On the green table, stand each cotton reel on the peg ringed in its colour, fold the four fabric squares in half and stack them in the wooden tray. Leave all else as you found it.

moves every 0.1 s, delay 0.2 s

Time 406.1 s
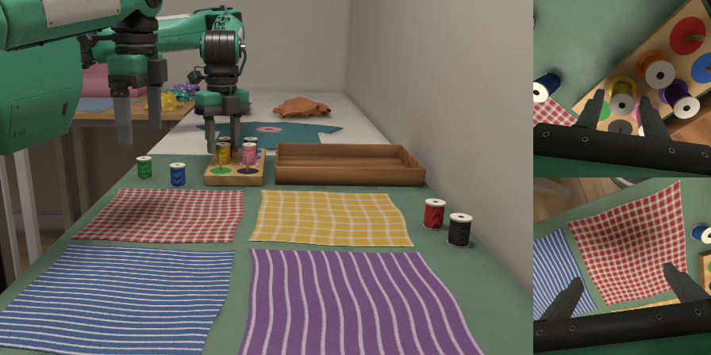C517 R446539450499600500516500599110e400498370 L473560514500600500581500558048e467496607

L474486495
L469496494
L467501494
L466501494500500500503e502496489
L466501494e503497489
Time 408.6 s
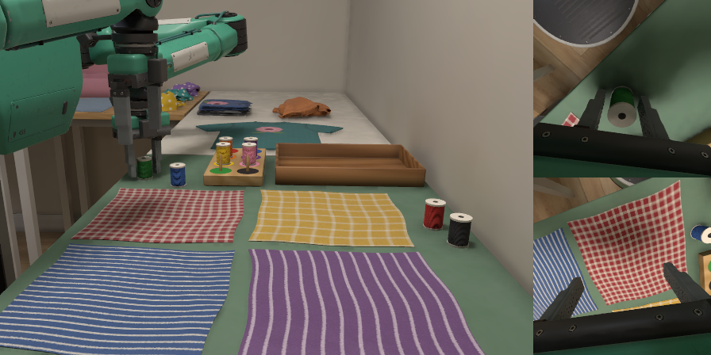C517 R446539450499600500516500599110e400497370 L431572506500600499581500558045e471500589

L499499501500500500494
L499499501500500500494
L499499501500500500494
hold
hold
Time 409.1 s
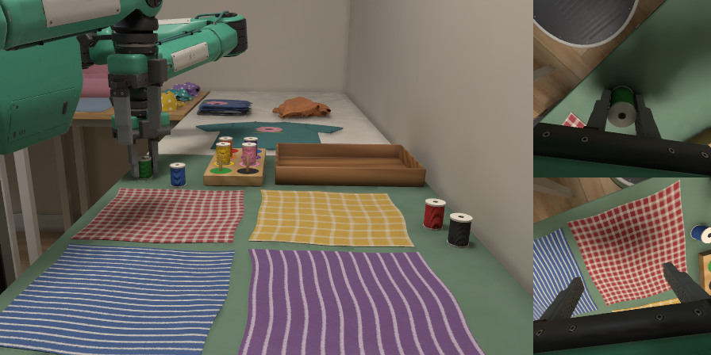C517 R446539450499600500516500599110e400497370 L431572506500600500581500558031e471500589

L500499501500500500494
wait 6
L499500501
hold
hold
L499497501
L499494501
L499489501
L499483501e499487503
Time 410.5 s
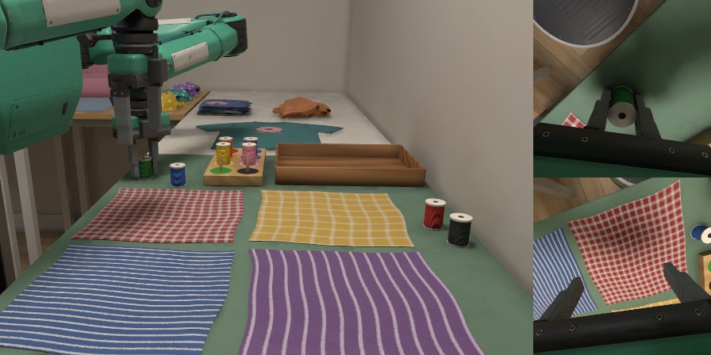C517 R446539450499600500516500599110e400497370 L431572506500600500581500558031e471500589

L499477501
L499473501
L501470501
L504468500
L512472499
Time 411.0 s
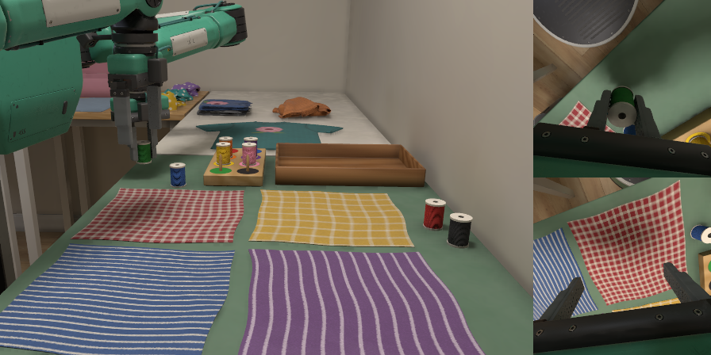C517 R446539450499600500516500599110e400497370 L431562506500600500581500558031e470493590

L521479498
L528488497
L531495496
L532498497e500502506
L532499497e500502504
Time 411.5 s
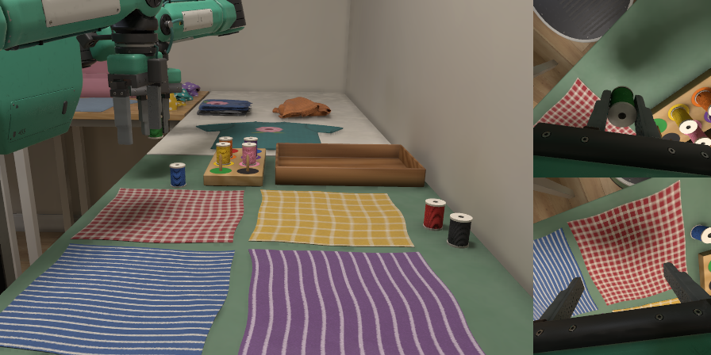C517 R446539450499600500516500599110e400497370 L440549505499600500581500558031e468488593

L532498496e500501501
L532498496
L533498496
L532500497
L528503497
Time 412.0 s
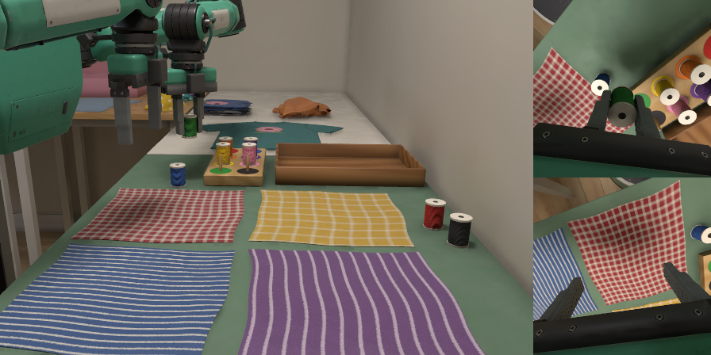C517 R446539450499600500516500599110e400497370 L460549502499600500581501558031e469489594

L523507498
L513512499
L504514500
L500511501
L499506501
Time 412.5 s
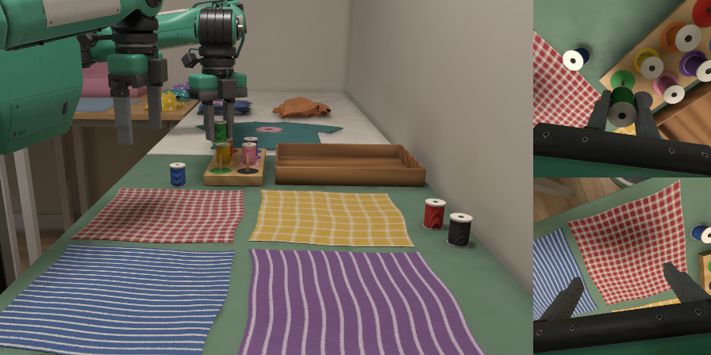C517 R446539450499600500516500599110e400497370 L473552500499600500581500558031e469492593

hold
hold
hold
L499500500
hold
L499501501
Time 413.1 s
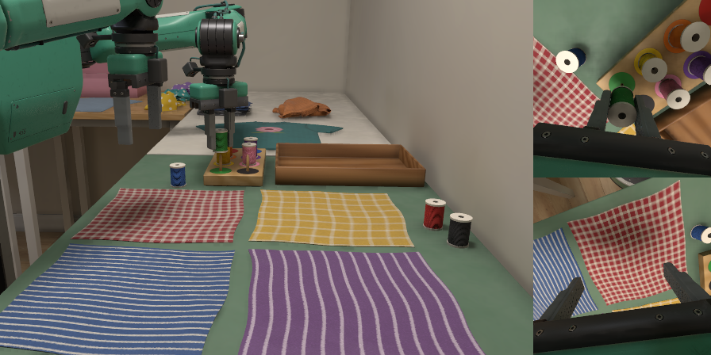C517 R446539450499600500516500599110e400497370 L473556500500600500581500558031e470494593

L499503501
L499504501
L499505501
L499505501e500499500
L499505501e500499500
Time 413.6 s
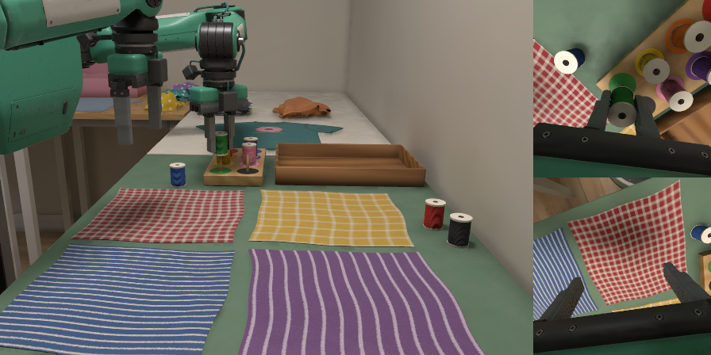C517 R446539450499600500516500599110e400497370 L473558500500600500581500558031e470495593

L499504500e501504498
L499504501
L499504501
L499505501
L499505501
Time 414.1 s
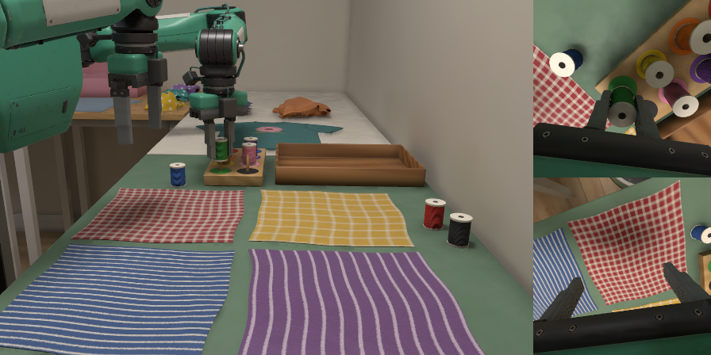C517 R446539450499600500516500599110e400497370 L473561500500600500581500558031e470496593

L500504501
L500504501
L499505501
L499505501
L499505501
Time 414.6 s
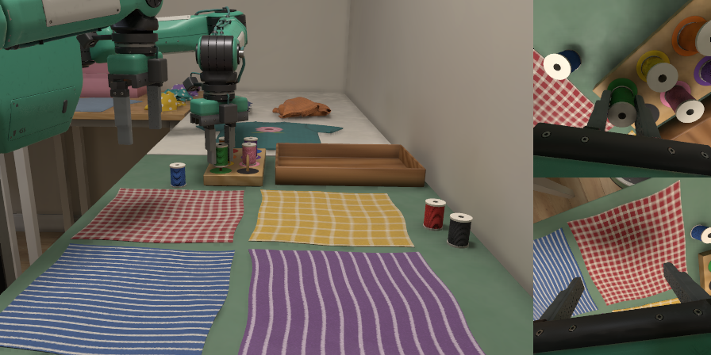C517 R446539450499600500516500599110e400497370 L473564500500600500581500558031e470498593

L499504501
L499503501
hold
hold
L500500500500500500517
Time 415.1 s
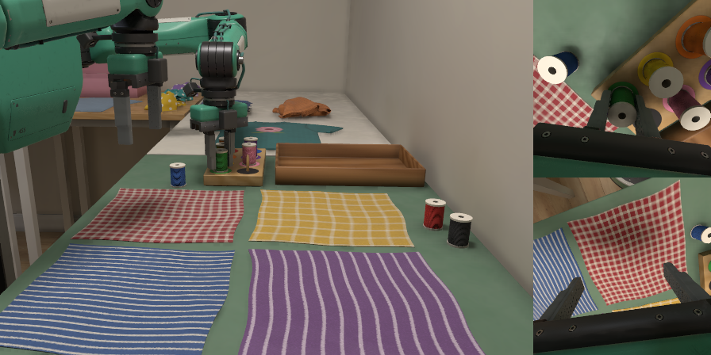C517 R446539450499600500516500599110e400497370 L473566500500600500581500558031e470500592

hold
hold
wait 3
L499496501
L499491501
L499484501
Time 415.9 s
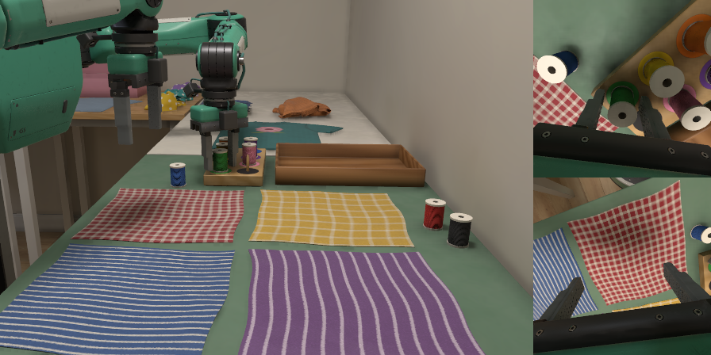C517 R446539450499600500516500599110e400497370 L473567500499600500581500558048e470499592

L499477501
L496472500e498484500
L491470498
L481479495
L471491492500501500503
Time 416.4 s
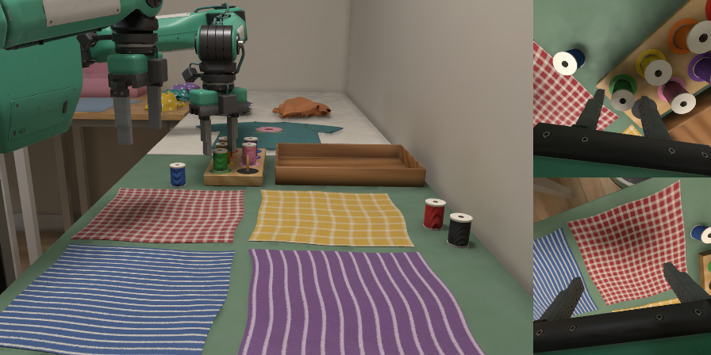C517 R446539450499600500516500599110e400497370 L472557500500600500581500558048e470494593

L467499491
L467504491
L470512492e502504488
L477521494e502508488
L487528497e502513491
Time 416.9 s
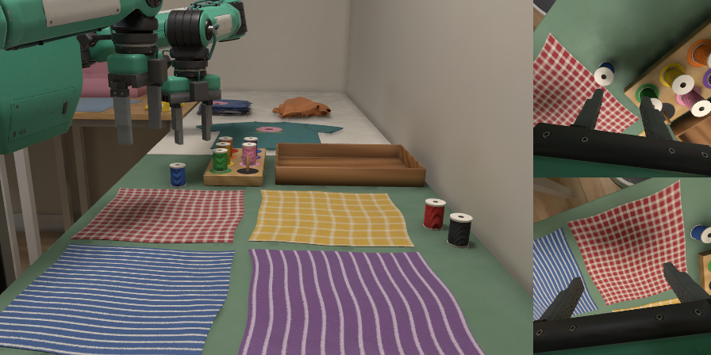C517 R446539450499600500516500599110e400497370 L458552495500600500582500558051e470491588

L495532499
L499529501
L499524501
L499516501
L499509501
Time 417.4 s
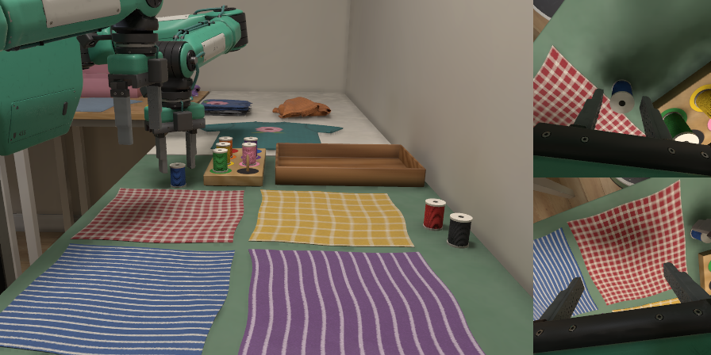C517 R446539450499600500516500599110e400497370 L451568494500600500582500558051e471498583

L500503501
hold
hold
L499499501500500500494
hold
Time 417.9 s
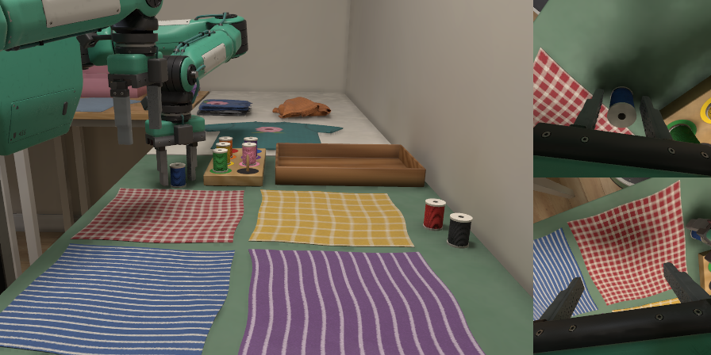C517 R446539450499600500516500599110e400497370 L451573493500600500582500558051e471501583

L499499501500500500494
L500499501499500499494
hold
L499499501500499500494
hold
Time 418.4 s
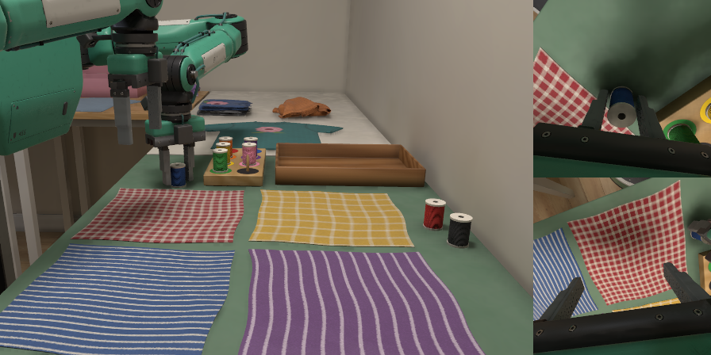C517 R446539450499600500516500599110e400498370 L451573494500600499582500558039e471501583

L499499501500500500494
hold
L499499501500500500494
hold
hold
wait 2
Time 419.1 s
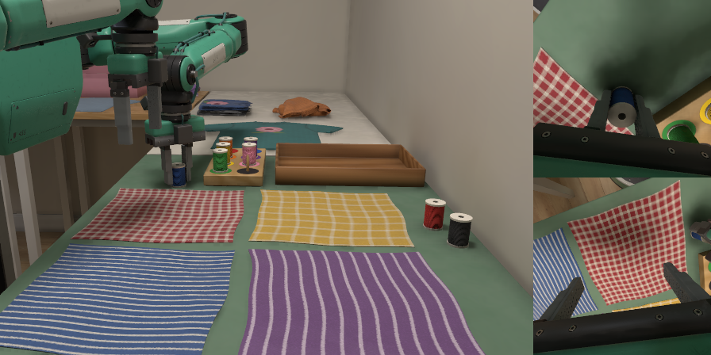C517 R446539450499600500516500599110e400498370 L451573494500600500581500558030e471501583

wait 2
L500497501
L500495501
L499491501
L499486501
L499481501
L499477501
L499473501
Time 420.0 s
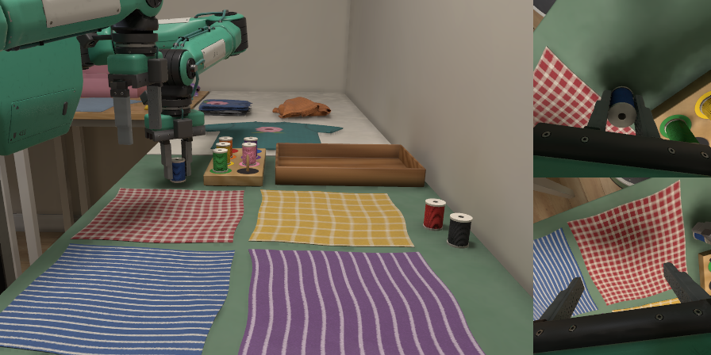C517 R446539450499600500516500599110e400497370 L451569494500600500581500558030e471499584

L500470502e498482504
L504470507
L509473514
L515482522
L519491527
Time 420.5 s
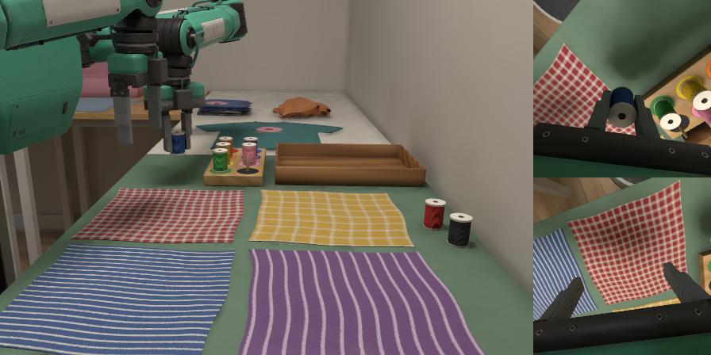C517 R446539450499600500516500599110e400497370 L452554495500600500581500558030e470491586

L519497528
L519499528
L519499529e493500529
L519499529
L519498528
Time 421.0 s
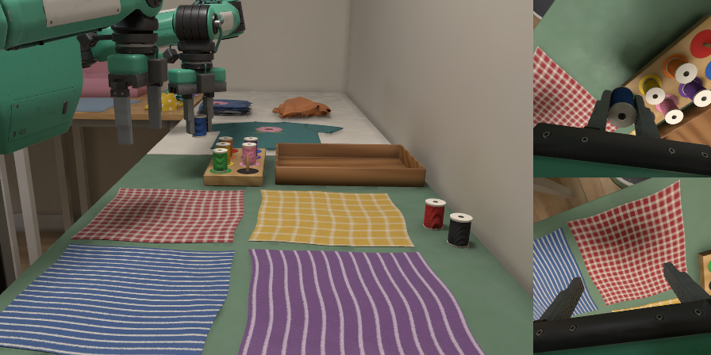C517 R446539450499600500516500599110e400497370 L463549508500600500581500558030e468490601

L520499529
L520499529
L519499528
L519498527
L519498528
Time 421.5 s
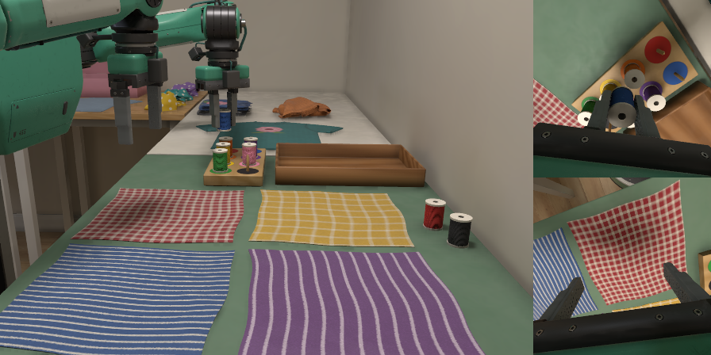C517 R446539450499600500516500599110e400497370 L474549524500600500581500558030e463492616

L519499528e491501518
L518500525e492500515
L514504520
L509510515
L504513508
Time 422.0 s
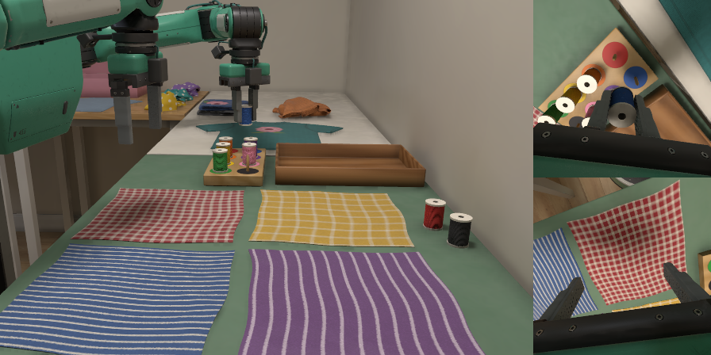C517 R446539450499600500516500599110e400497370 L485549538500600500581500558030e458493628

L501513502
L499509500
L499505500
hold
hold
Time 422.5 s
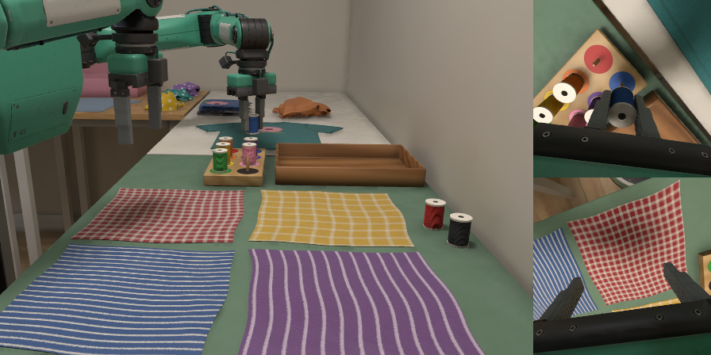C517 R446539450499600500516500599110e400497370 L488555542500600500581500558030e457496630

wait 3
L499499500
hold
hold
L499499500
L499500500
L499501500
L499503500
L499504500
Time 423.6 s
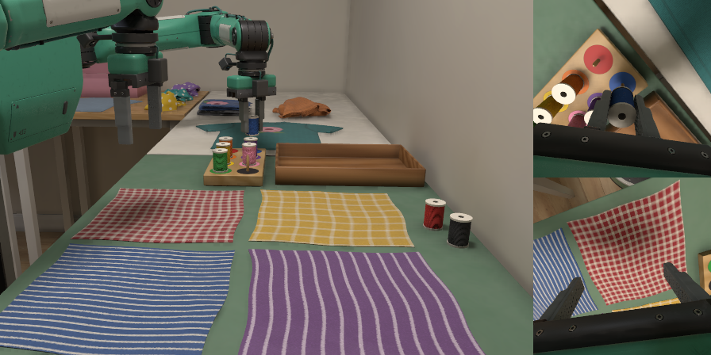C517 R446539450499600500516500599110e400497370 L488556542500600500581500558030e457497630

L499504500
L499505500
L499505500
L499504500
L499504500
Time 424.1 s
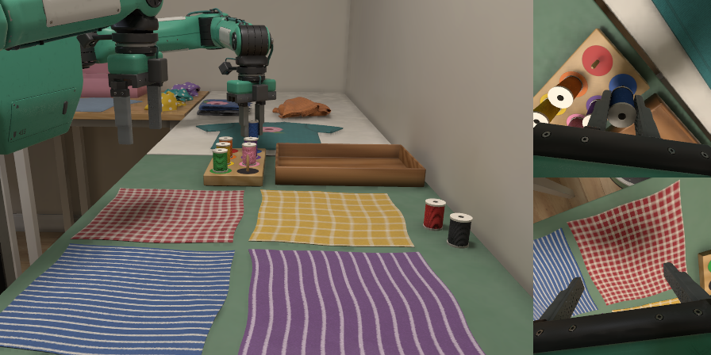C517 R446539450499600500516500599110e400497370 L488559542500600500581500558030e457498630

L499505500
L499505500
L499505500
L499505500
L499505500
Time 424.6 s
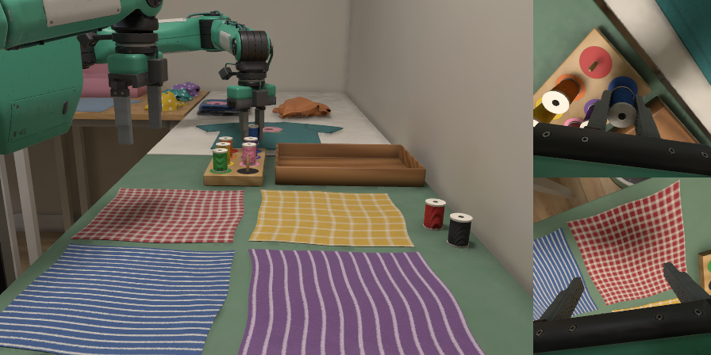C517 R446539450499600500516500599110e400497370 L488562542500600500581500558030e458500630

L499505500
L499505500
L499504500
L499504500
L499503500
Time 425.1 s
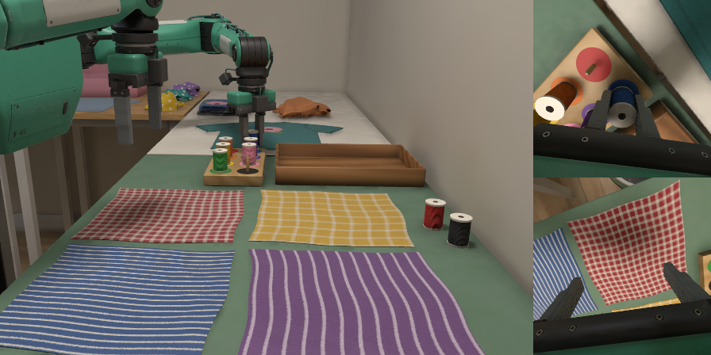C517 R446539450499600500516500599110e400497370 L488565542500600500581500558030e458502630

Le501498498
L500500500
hold
hold
L499500500500500500518
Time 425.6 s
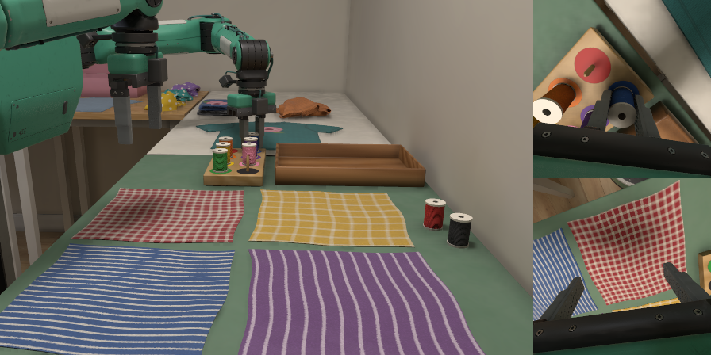C517 R446539450499600500516500599110e400497370 L488566542500600500581500558030e458501630

hold
hold
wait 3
L499498501
L499493501
L499486500
